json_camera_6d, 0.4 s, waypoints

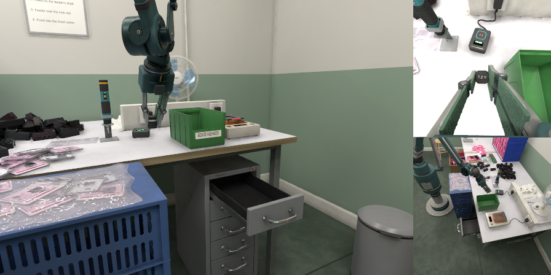R -212 -77 961, -22 73 65, 90 -11 43, 32. Camera 467, -2 -98 -22
{"arm": {"position": [-0.212, -0.077, 0.961], "rotation": [-0.383, -0.680, 0.625, 0.896, -0.110, 0.429], "gripper": 0.032}}

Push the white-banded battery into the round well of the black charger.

{"arm": {"position": [-0.265, -0.096, 1.075], "rotation": [-0.407, -0.572, 0.712, 0.898, -0.110, 0.426], "gripper": 0.022}}
